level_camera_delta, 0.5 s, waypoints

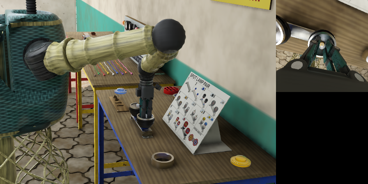R 56 645 1645, 1 100 -1, 27 -2 -96, 20. Base. Camera 751, 1 31 95, 100 -3 0

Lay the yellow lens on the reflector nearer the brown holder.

R501485499500500500501 B500500500
